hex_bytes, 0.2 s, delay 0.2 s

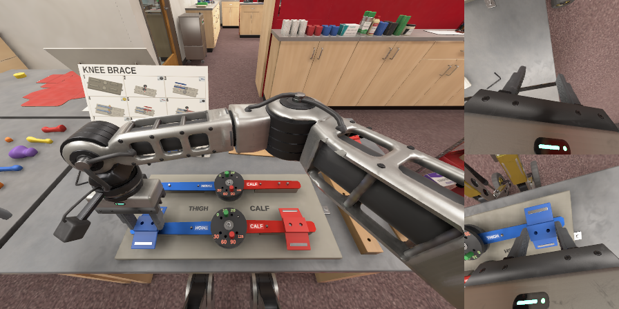R -194 362 125, 0 98 -17, -100 0 0, 51. L -440 281 82, 0 100 0, -42 0 -91, 62. Base. Head 0 47. Camera 430, 0 73 68, 100 0 0

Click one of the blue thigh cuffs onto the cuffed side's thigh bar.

7FB7FB827800800800A0A800800800800800800701800800800800800
